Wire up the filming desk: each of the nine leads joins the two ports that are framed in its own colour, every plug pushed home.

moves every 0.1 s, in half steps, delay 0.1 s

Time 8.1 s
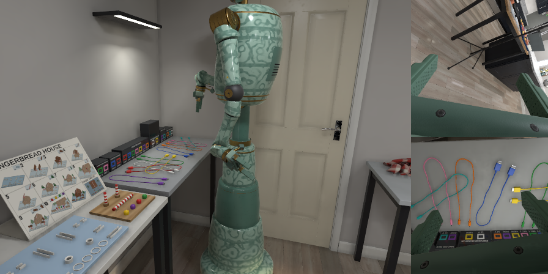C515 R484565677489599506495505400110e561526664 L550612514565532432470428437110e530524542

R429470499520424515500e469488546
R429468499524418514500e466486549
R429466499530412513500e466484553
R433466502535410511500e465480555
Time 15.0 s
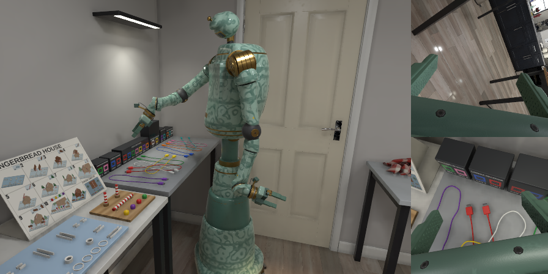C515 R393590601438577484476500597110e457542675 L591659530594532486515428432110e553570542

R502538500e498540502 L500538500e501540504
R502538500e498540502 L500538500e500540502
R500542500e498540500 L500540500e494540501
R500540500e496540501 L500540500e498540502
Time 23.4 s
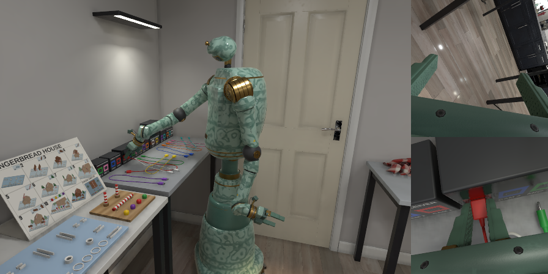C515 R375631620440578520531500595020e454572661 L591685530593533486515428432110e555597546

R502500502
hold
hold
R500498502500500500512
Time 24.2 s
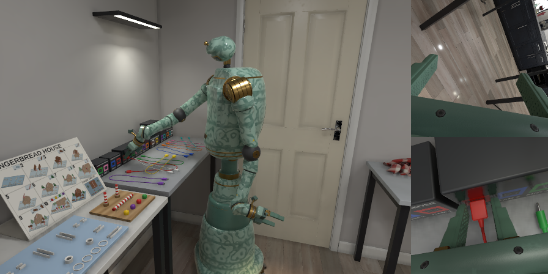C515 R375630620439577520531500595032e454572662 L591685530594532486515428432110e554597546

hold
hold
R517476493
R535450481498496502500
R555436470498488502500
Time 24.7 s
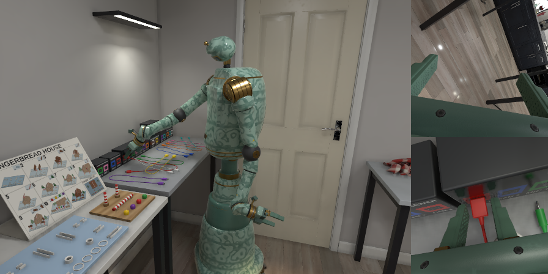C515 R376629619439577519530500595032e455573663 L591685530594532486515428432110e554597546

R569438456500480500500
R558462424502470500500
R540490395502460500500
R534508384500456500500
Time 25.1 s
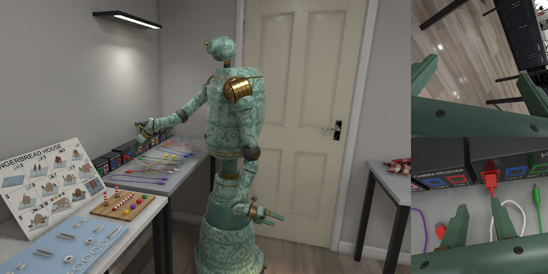C515 R389617608436576509516501599032e457575667 L591685530594532486515428432110e554597546

R533520392500456500500
R522534433500466500500
R510544473498478500500
R503532494498488500500
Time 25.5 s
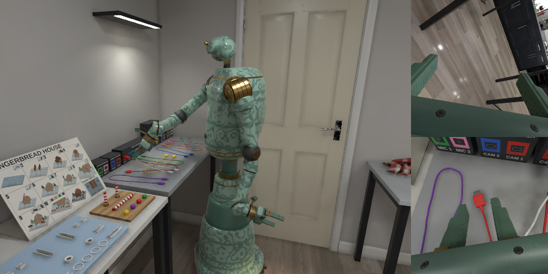C515 R395622587436576491486500599032e456574659 L591685530594532486515428432110e554597546

hold
hold
hold
R484516498500498498500
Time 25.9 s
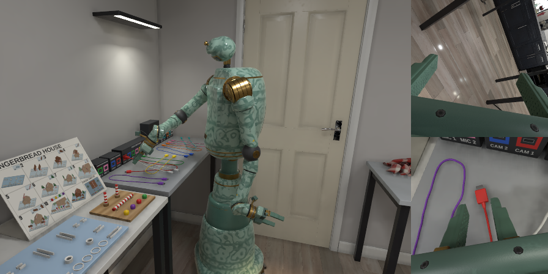C515 R395626586437576487480500598032e456575660 L591685530594532486515428432110e554597546

R468534495500494498500
R464542495500494500500
R470542496500494500500
R482536497
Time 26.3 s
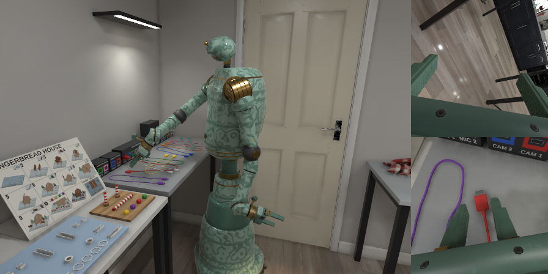C515 R390632585438577485478500597032e455573656 L591685530594532486515428432110e554597546

R492530497
R498522500
R500514500
hold
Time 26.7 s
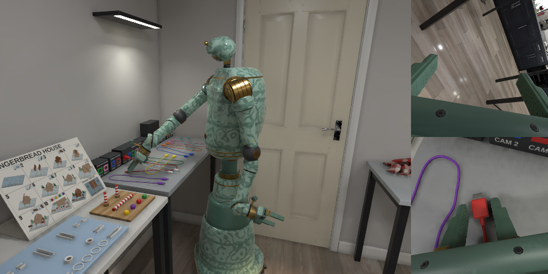C515 R387639585438577484476500597032e455574652 L591685530594532486515428432110e554597546

hold
R500502500
R500504500
hold
hold
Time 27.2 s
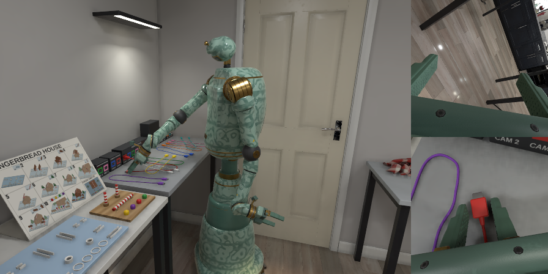C515 R387640585438577484476500597032e456574652 L591685530594532486515428432110e554597546

R500504500500500500468
hold
hold
hold
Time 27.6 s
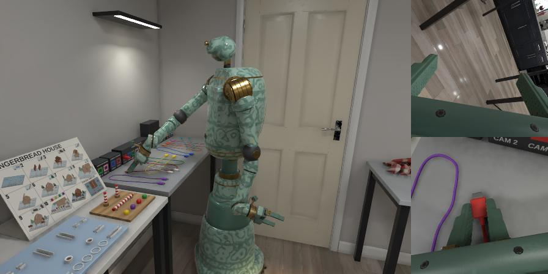C515 R387640585438577485476500597020e456574652 L591685530594532486515428432110e554597546

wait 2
R498468498498502500500
R496430497498504500500
R495398503500512500500
R498390514500522500500
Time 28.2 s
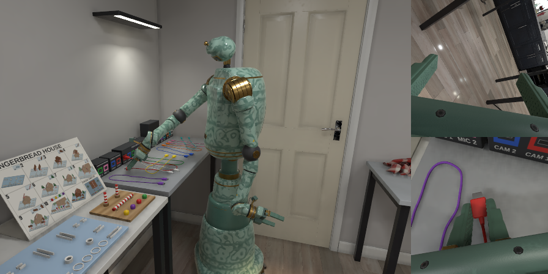C515 R387633585437577485477501597020e454573655 L591685530594532486515428432110e555597546

R499428534500538500500
R500480555502552500500
R493524560502554500500e513514482
R484552554500548500500e508508473
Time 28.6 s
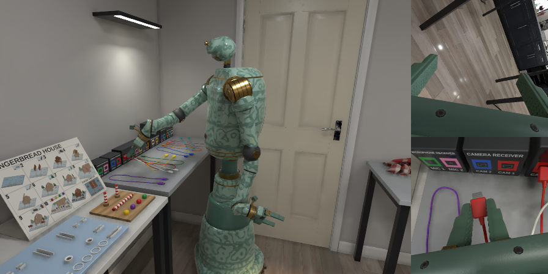C515 R387619593436577505509501600020e455573654 L591685530594532486515428432110e555597546

R468558540500532500500
R456548524500516500500
R457526514
R466508511
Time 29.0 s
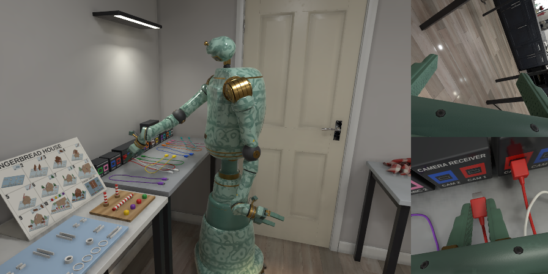C515 R380629601439577518529500596020e454572649 L591685530594532486515428432110e555597546

R481500505500500500500
hold
R500500500
hold
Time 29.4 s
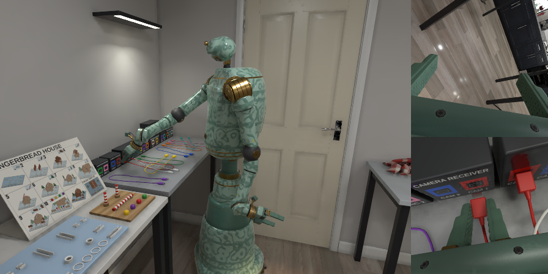C515 R375631602439577519529500596020e453570646 L591685530594532486515428432110e555597546

hold
R496500501500502502500
R490500502
R490498502
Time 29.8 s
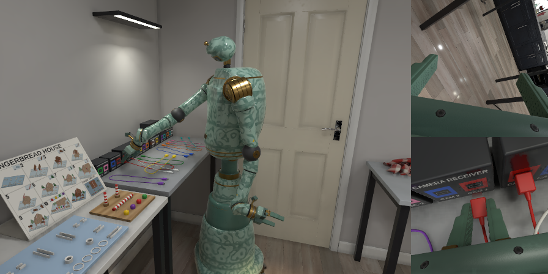C515 R375631602438576519530501595020e453570646 L591685530594532486515428432110e555597546

R491498503
R491498503
R490498502
R489500504
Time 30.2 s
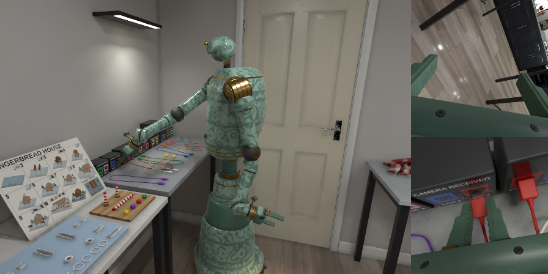C515 R373631603438576519530501595020e452568645 L591685530594532486515428432110e555597546

R489500504502500500500
R491500505
hold
hold
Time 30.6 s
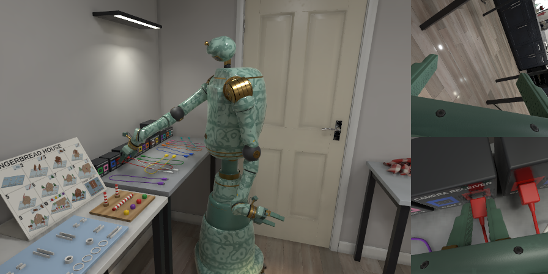C515 R372631603439577520530500595020e452567643 L591685530594533486515428432110e555597546

R487498506
R480498509
R476500509
R478500509
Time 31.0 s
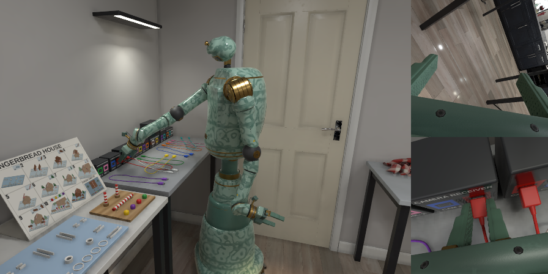C515 R370631604439577519530500595020e452567642 L591685530594533486515428432110e555597546

hold
R483500507
R493500505
R502500502
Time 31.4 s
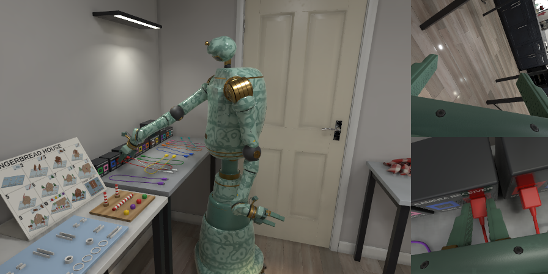C515 R370631604439577519530500595020e452566641 L591685530594533486515428432110e555597546

R504500501
hold
hold
R502498500
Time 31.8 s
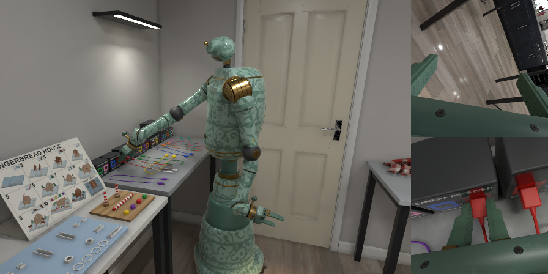C515 R370631604438576520530500595020e452567643 L591685530594532486515428432110e554597546

hold
hold
hold
R502498500500500500512
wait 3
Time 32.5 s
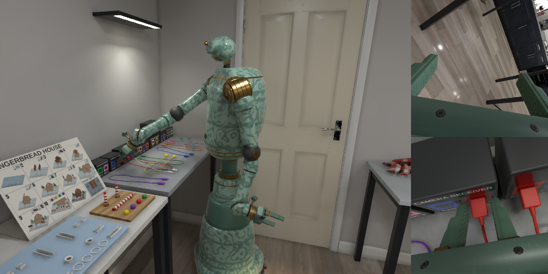C515 R370631604438576519530500595032e452567643 L591685530594532486515428432110e555597546

hold
hold
R521474495498504500500
R547450495494510499500
R573442515488526500500
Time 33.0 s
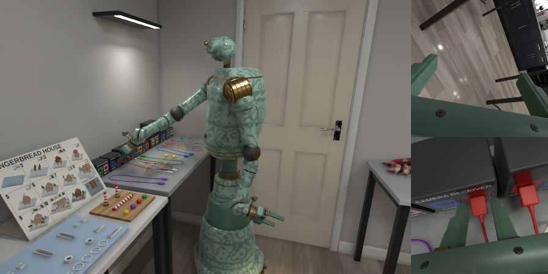C515 R372628603439576520531501595032e452568645 L591685530594532486515428432110e555597546

R587442539484540500500
R584454571486544498500
R574470598488542498500
R566482613490538497500
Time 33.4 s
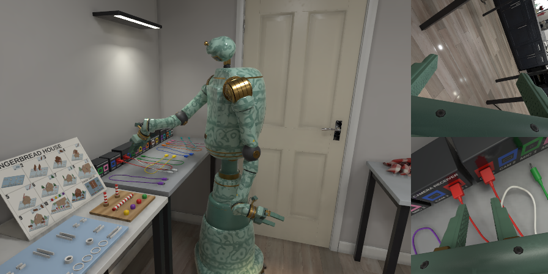C515 R389617611444579525553510584032e459578657 L591685530594532486515428432110e555597546

R561486620495536495500
R557490620497534495500
R555492620494532497500
R552494621494530497500
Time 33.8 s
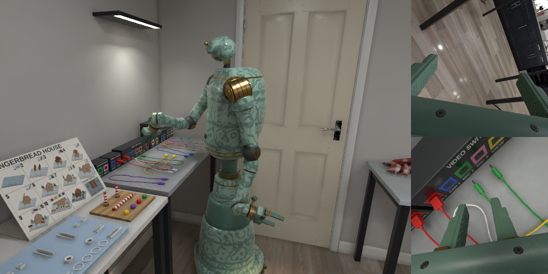C515 R403613635454582533573514567032e472587671 L591685530594532486515428432110e555597546

R552496623497528495500
R552496625499526496500
R550496621499524496500
R550498621499524496500e558488570
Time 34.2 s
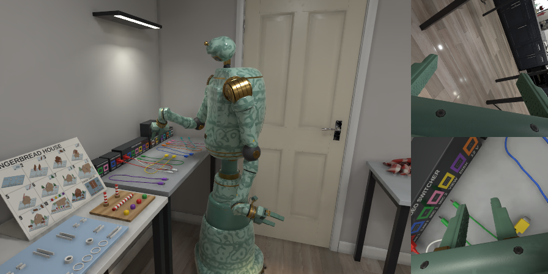C515 R414612662463585538585515551032e487590684 L591685530594532486515428432110e555597546

R550498623499522496500e557478577
R548500623500520498500
R548502623500520498500
R546500620501518496500
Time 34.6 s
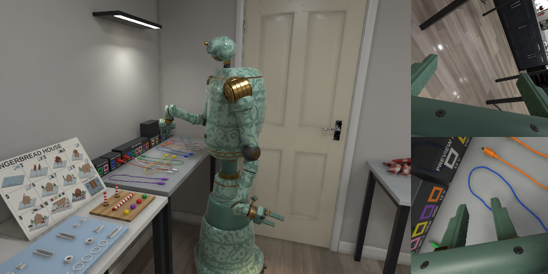C515 R426612691471586542593514535032e503583706 L591685530594532486515428432110e555597546

R546502622503514496500e563450564
R544504622505512497500e565450554
R545504620505510495500e560452544
R545506620507510495500e556456533
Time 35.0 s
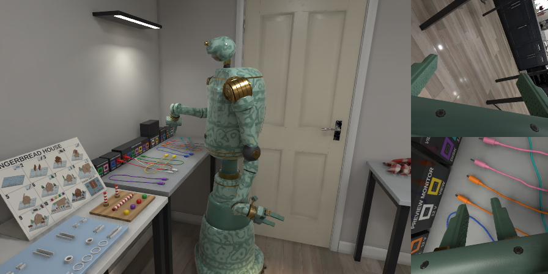C515 R434612714477586546596512526032e514575716 L591685530594532486515428432110e555597546

R544508622507508495500e553462524
R543510620509506495500e546470517
R539514617509506495500e537476512
R534528612513502496500
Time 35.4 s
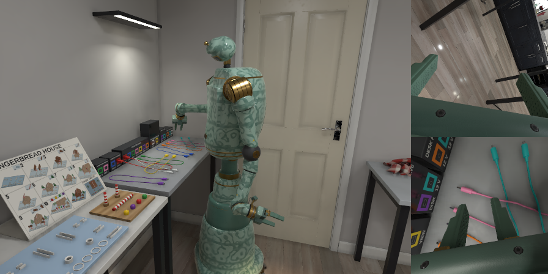C515 R444614741483585550598507521032e525566722 L591685530594532486515428432110e555597546

R527542599519498495500
R510550552519494495500
R495552507514492498500
R493534491508494499500
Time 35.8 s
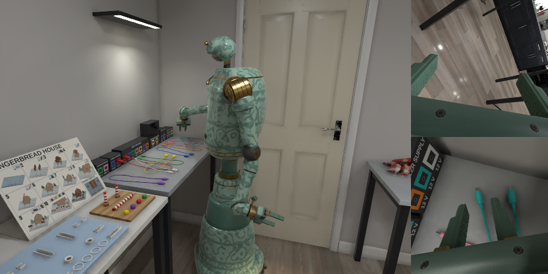C515 R449622761486579559598501522032e528563723 L591685530594532486515428432110e555597546

hold
hold
hold
R494514515500500500490
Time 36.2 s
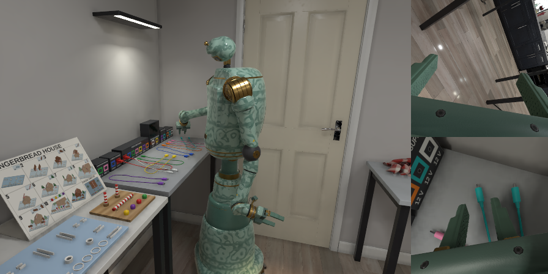C515 R448627760484577562597500525032e527565723 L591685530594532486515428432110e555597546

R489528533502498500500
R490534537
R491534531
R495532517500498502500
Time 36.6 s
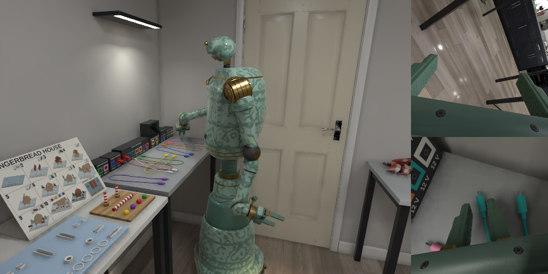C515 R446632765484577562597500525022e523565723 L591685530594532486515428432110e555597546

R499528506
R500520500
R500512500
hold
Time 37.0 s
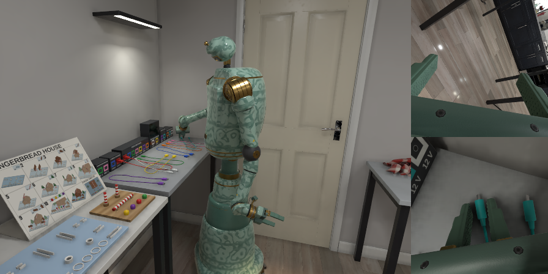C515 R445638768483576562597500526022e521567722 L591685530594532486515428432110e555597546

hold
hold
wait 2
R498498500
hold
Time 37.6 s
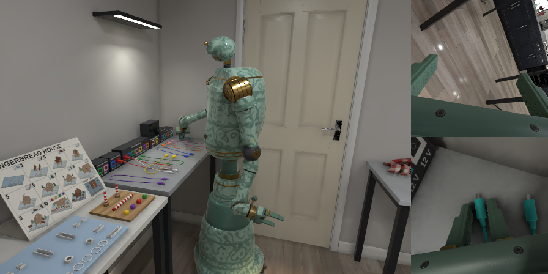C515 R445639768483576562597500526022e520567722 L591685530594532486515428432110e555597546

hold
hold
R500502500
R500506500
R500508500
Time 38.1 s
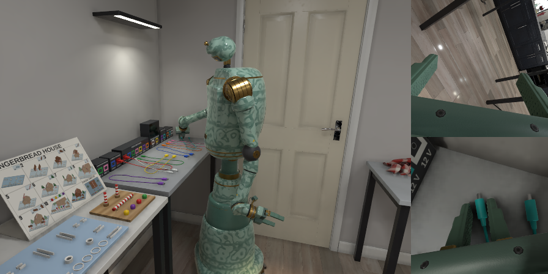C515 R445639768483576562597501526022e520567722 L591685530594532486515428432110e555597546

R500508500
R500500500
hold
hold
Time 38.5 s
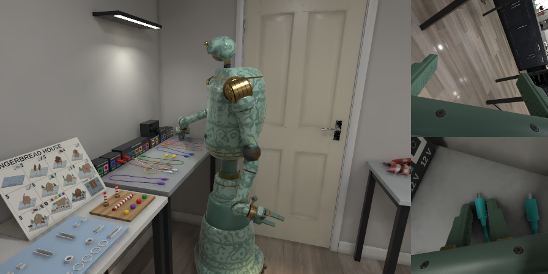C515 R445639768483576562597500526022e520567722 L591685530594532486515428432110e555597546

hold
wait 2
R500500500500500500478
hold
hold
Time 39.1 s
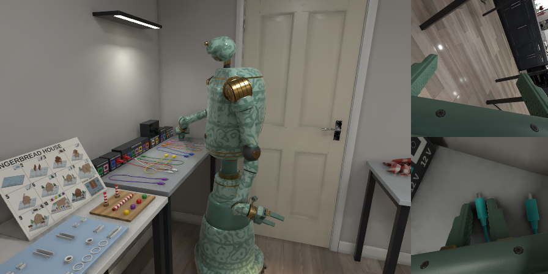C515 R445639768483576562597500526020e520567722 L591685530594532486515428432110e555597546

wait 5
R502500500
hold
hold
R496472499496496497500
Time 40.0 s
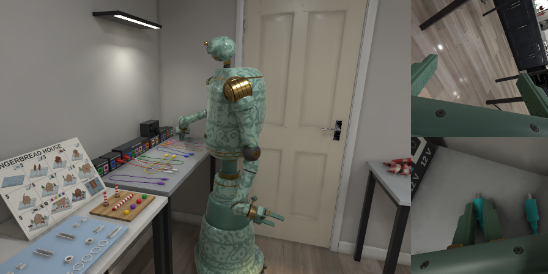C515 R445639768483576562596500526011e520567722 L591685530594532486515428432110e555597546

R492442501491492493500
R489424504482482485500
R487420508475472476500e490426541
R485428506474464472500
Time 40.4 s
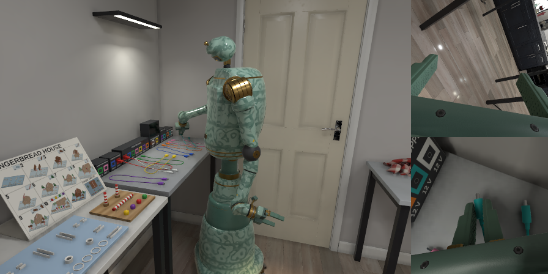C515 R444629768483581555594497533011e521559727 L591685530594532486515428432110e555597546

R487442506478460472500
R493460507485456476500
R501474508495452481500
R507488509502450488500
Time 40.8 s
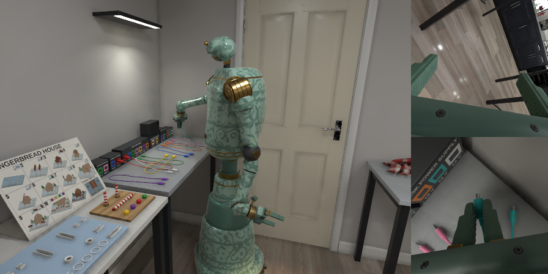C515 R442616769487592537578486561011e517547733 L591685530594532486515428432110e555597546

R509500507509450493500
R507506505516452500500
R506508503523454508500
R502510500528458514500
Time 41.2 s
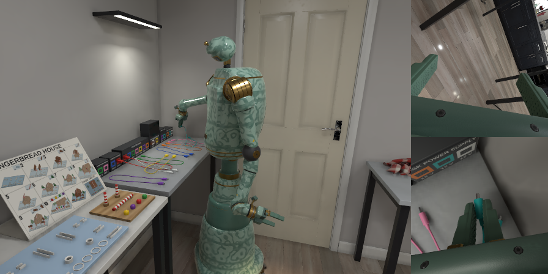C515 R443616771479591537550478584011e522547732 L591685530594532486515428432110e555597546

R496518497533464519500
R480540497535472520500e525560465
R462558498534478515500e496576461
R449554502527486510500
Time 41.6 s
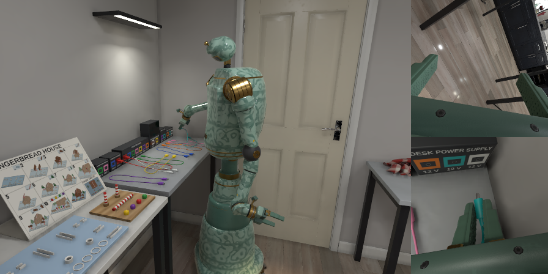C515 R442621771457576549530461587011e532556727 L591685530594533486515428432110e555597546

R446542506516492504500
R456524508508498501500
R469508507
R483500506
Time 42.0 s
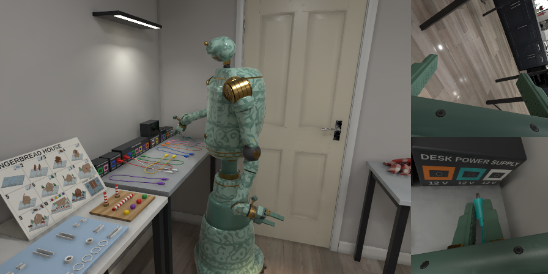C515 R431630773451567556525450583011e523567722 L591685530594532486515428432110e555597547

hold
R500500500
hold
R498498500
R492498497500498502500
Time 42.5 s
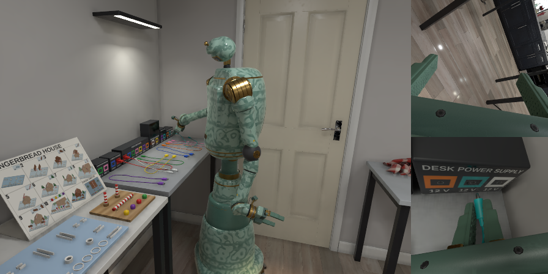C515 R429630773451567556526450583011e521567722 L591685530594532486515428432110e555597546

R486498496
R486498500502500502500
R488496502
R490498502
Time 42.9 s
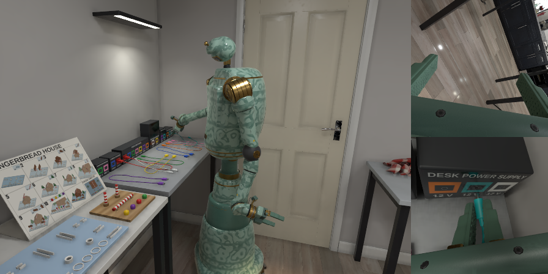C515 R427630773449566556526450583011e519568722 L591685530594532486515428432110e555597546

R490498502
R490500502
R488498502
R491498503
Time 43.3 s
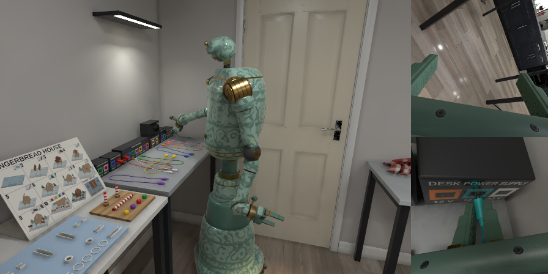C515 R425630774450566556526450582011e517568722 L591685530594532486515428432110e555597546

hold
R493498503
hold
R491498503
R485498504
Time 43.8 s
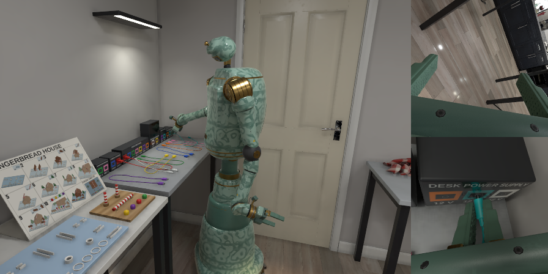C515 R424630774450566556526450583011e516567722 L591685530594532486515428432110e555597546

R479498507
R476498509
R474498508
R476498509
